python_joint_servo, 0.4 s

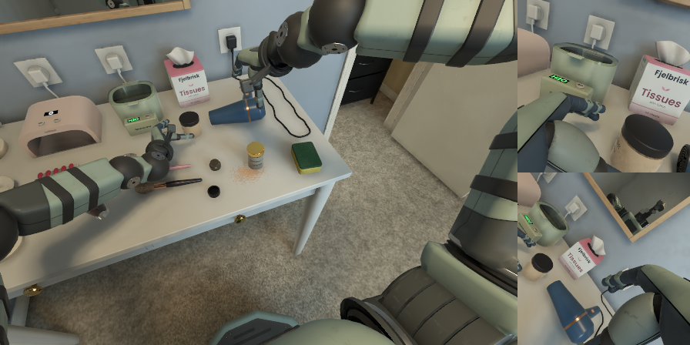R joints 153 35 43 109 41 0 -28, 560 -171 243, 25 5 -97, 95 18 25, 81, tips 13 -10 103, 20 88 105, 6 89 105, -8 33 55. L joints 95 16 59 77 8 40 18, 710 4 52, 56 -72 -41, -79 -61 -1, 81, tips 12 9 103, 20 -89 105, 5 -89 105, -8 -34 56. Torso joints 576. Camera 124 -28 542, 57 -22 -79, -36 -93 0
right.servo_j([2.677, 0.615, 0.748, 1.910, 0.719, -0.002, -0.488])
right.gripper.move(0.081)
right.move_thumb(0.013, -0.010, 0.103)
right.move_index(0.020, 0.088, 0.105)
right.move_middle(0.006, 0.089, 0.105)
right.move_ring(-0.008, 0.033, 0.055)
left.servo_j([1.650, 0.286, 1.024, 1.342, 0.138, 0.704, 0.309])
left.gripper.move(0.081)
left.move_thumb(0.012, 0.009, 0.103)
left.move_index(0.020, -0.089, 0.105)
left.move_middle(0.005, -0.089, 0.105)
left.move_ring(-0.008, -0.034, 0.056)
torso.move(0.576)

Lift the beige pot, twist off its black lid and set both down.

right.move_thumb(0.013, -0.010, 0.104)
right.move_index(0.019, 0.089, 0.105)
right.move_middle(0.006, 0.090, 0.105)
right.move_ring(-0.008, 0.033, 0.056)
left.servo_j([1.627, 0.248, 1.025, 1.282, 0.133, 0.687, 0.309])
left.gripper.move(0.077)
left.move_thumb(0.012, 0.005, 0.104)
left.move_index(0.020, -0.084, 0.106)
left.move_middle(0.005, -0.085, 0.105)
left.move_ring(-0.008, -0.034, 0.057)
